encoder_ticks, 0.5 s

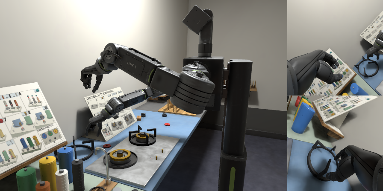R joints 64 1 -85 62 37 -36 36, 601 156 103, 18 15 -97, 73 64 23, 28, tips 13 12 105, 13 69 106, 5 37 62, -8 34 56, -18 33 50. L joints 96 103 -75 125 91 -51 11, 440 381 406, 34 -9 -94, -91 24 -35, 22, tips 13 -22 104, 20 -56 105, 5 -56 105, -8 -34 55, -18 -33 50. Torso joints 781. Base. Camera -47 1081 555, 35 -91 -21, -93 -36 0
2774,2054,1081,2749,2469,1638,2460,28,13,12,105,13,69,106,5,37,62,-8,34,56,-18,33,50,3139,3216,1198,3472,3086,1467,2174,22,13,-22,104,20,-56,105,5,-56,105,-8,-34,55,-18,-33,50,781,0,0,2048

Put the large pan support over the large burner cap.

2774,2055,1081,2749,2470,1638,2459,50,13,-3,105,13,82,105,5,37,62,-8,34,56,-18,33,50,3139,3216,1198,3472,3086,1467,2174,21,13,-22,104,20,-56,105,5,-57,105,-8,-34,55,-18,-33,50,781,0,0,2048
